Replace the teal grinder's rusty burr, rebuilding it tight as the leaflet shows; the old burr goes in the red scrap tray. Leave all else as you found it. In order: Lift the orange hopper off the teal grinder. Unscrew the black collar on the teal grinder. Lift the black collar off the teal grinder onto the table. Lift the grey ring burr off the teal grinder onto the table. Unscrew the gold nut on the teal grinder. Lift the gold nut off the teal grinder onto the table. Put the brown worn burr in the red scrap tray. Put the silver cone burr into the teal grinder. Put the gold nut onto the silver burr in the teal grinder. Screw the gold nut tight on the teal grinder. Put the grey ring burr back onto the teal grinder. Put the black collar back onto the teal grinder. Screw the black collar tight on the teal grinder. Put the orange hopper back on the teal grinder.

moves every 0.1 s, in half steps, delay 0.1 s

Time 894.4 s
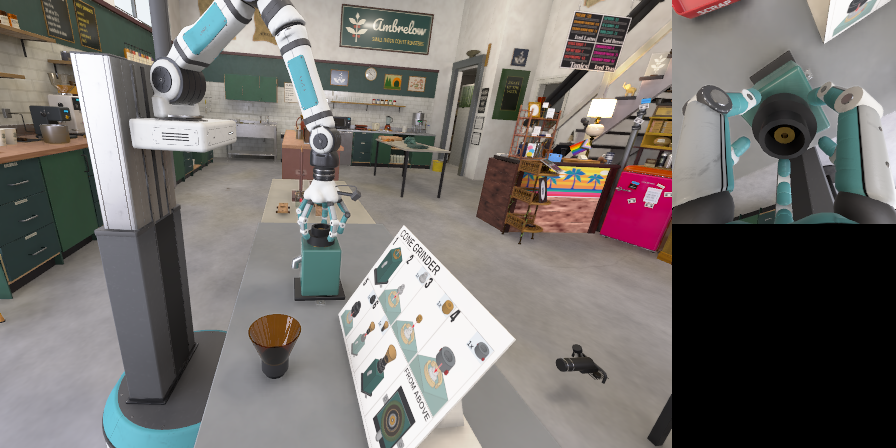C519 R495582463500600500402500479094t500445647i553483646m533545647r468545646l448484647e447430480

R493450485
R491458466
R487470443500502500500t500497500i503499500m502502500r498503500l497498500
R482484420500504500500t500493500i506498500m504505500r496505500l494497500
R479496403t500490500i509497500m506508500r494508500l491497500
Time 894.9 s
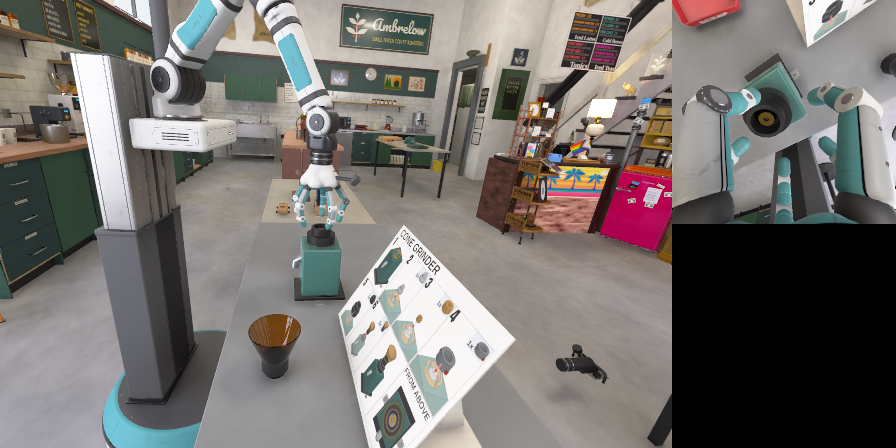C519 R492572452500600500402500480099t500442647i555482646m534546647r466547647l445482647e440425475

R477502395500502500500t500491500i509497500m506508500r494508500l491497500
R477510395500502500500m504505500
R476520398500502500500
R476530402
R477538404
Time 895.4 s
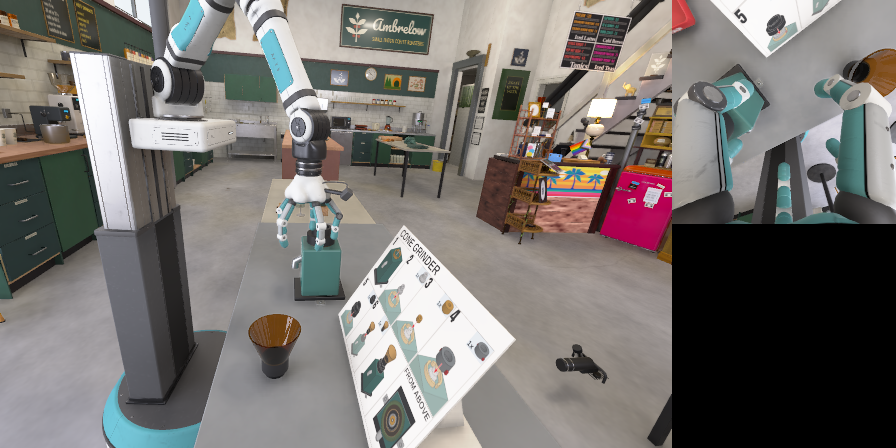C519 R486577423500600501402500482117t500433647i563480646m539554647r461554647l437479647e438432460

R477542404
R477544404
R477544404497498499500
R478544406
R479542410497498499500
